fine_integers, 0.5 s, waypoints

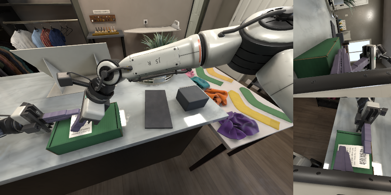R 330 251 107, -20 64 -74, 95 30 0, 0. L 409 295 90, 31 -95 -5, 1 -5 100, 0. Base. Head 0 45. Camera 152 0 433, 71 0 -70, 0 -100 0
33028,25086,10684,-14697,-20131,-5682,0,40913,29523,9002,16040,2528,2488,20,0,0,0,13,7786

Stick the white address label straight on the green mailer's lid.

32971,25018,8289,-14693,-20128,-5688,35,40934,29515,9022,16048,2526,2488,1521,4,1,-1,9,7786
